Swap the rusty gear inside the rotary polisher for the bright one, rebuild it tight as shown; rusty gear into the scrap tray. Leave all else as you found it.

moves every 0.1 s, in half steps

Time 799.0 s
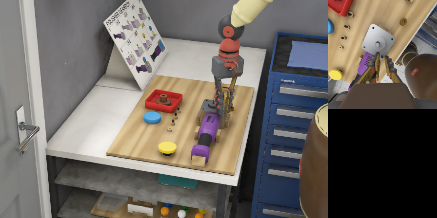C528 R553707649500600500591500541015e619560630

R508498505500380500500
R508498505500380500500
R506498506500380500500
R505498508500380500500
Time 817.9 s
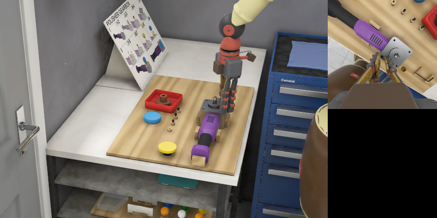C528 R553708652500600500450500587015e619560631

R502498501502470501500
hold
hold
R503496499500502500485
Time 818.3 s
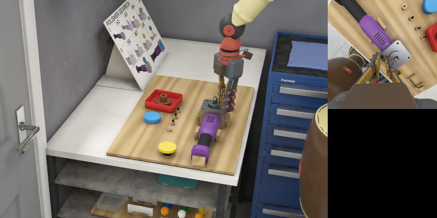C528 R553708652500600500439500579015e619560630

hold
R502496501
hold
hold
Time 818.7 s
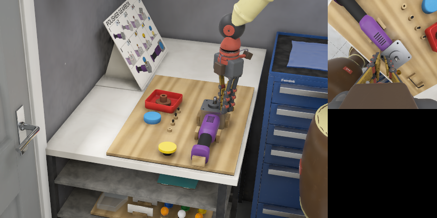C528 R553707652500600500439500580011e619560630

hold
hold
hold
hold
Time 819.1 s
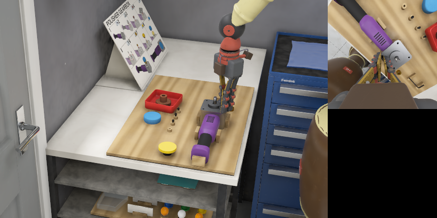C528 R554708652500600500439500580007e619560630

hold
R502498501500508500500
R503498499500546500500
R504498498500588500500
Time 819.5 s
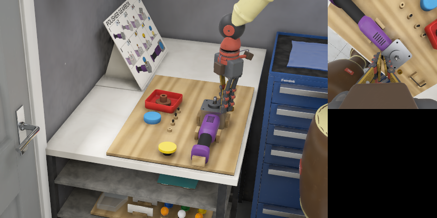C528 R554708652500600500449500586007e619560630

R503498495500614500500
R503498495500620500500
R500498496499622502500
R500498496499620502500
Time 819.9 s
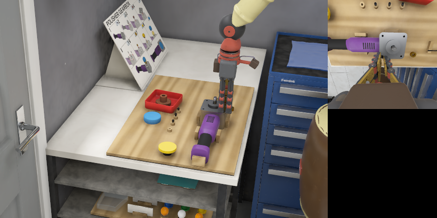C528 R554708650500600500527500596007e619560630

R498498496499620502500
R497496498500620500500
R497496498500620500500
R496496500499620502500
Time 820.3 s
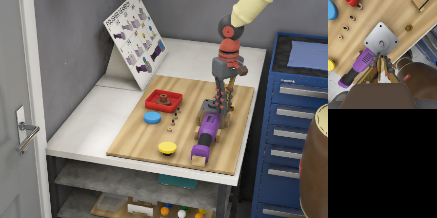C528 R553708649501600500590499544007e619560630

R496496502499620502500
R496496502501620503500
R495496504502620501500
R497496505500620500500
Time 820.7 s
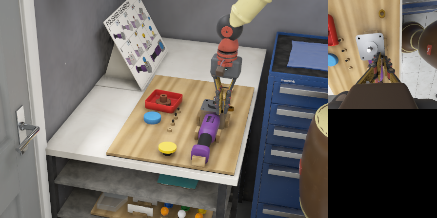C528 R551708649500600500593500462007e618561630

R497496508500620500500
R498496506500612500500
R501496506502572501500
R502496504502530501500
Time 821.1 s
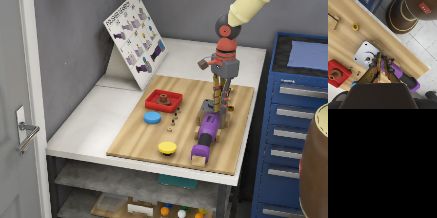C528 R551708650500600500544500410007e618561630

hold
hold
R503496502500500500510
R503496502500500500508
Re483498504
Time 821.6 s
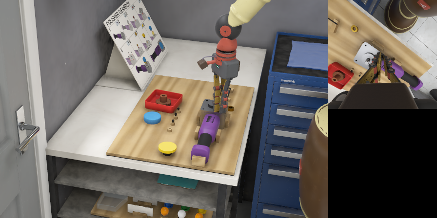C528 R551708650500600500542500409008e618561630

hold
hold
hold
R503498499500492500500
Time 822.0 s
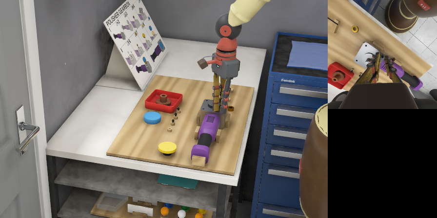C528 R551707650500600500542500409015e617560630

R504498498500452500500
R505498496500410500500
R508498495500386500500
R509498496500380500500
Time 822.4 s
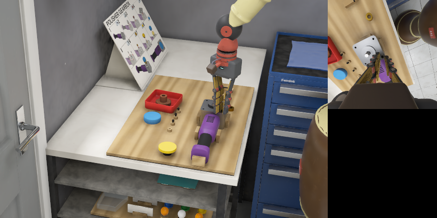C528 R551708649500600500587500450015e618560630

R508498498500380500500
R507498500500380500500
R508496503500380500500
R508496503500380500500
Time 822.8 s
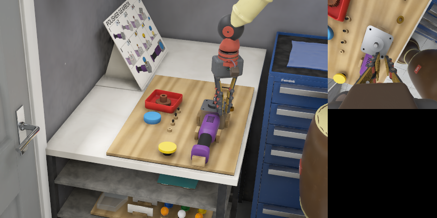C528 R553707649500600500595500532015e618560630

R508498503500380500500
R508498505500380500500
R507498507500380500500
R506498506500382500500
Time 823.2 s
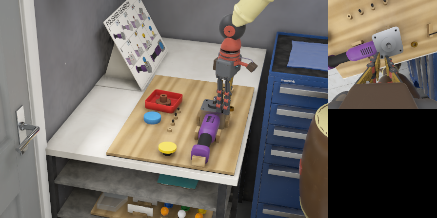C528 R554708650500600500539500592015e619560630

R504498505500382500500
R503496507500380500500
R502498508500380500500
R500498507500388500500
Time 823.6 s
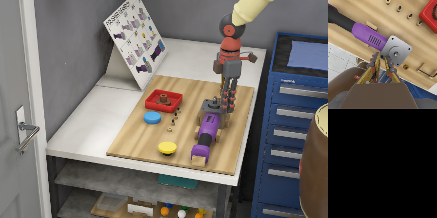C528 R554708652500600500459500591015e619560631

R500498504500426500500
hold
hold
R502498501502500501500
